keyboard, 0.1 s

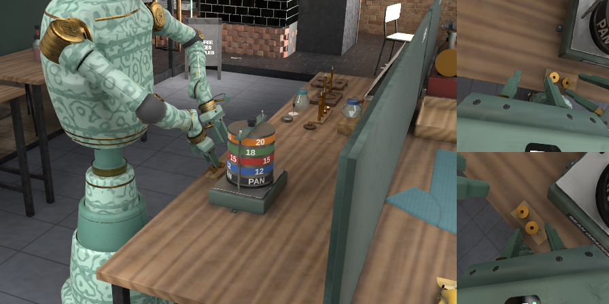R -43 831 1849, 40 87 29, 59 0 -81, 47. L -4 785 1967, 46 87 -19, -39 1 -92, 49. Base. Camera 888, 1 39 92, 100 -2 0

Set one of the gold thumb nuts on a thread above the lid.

R> a1 f8 w2 q1
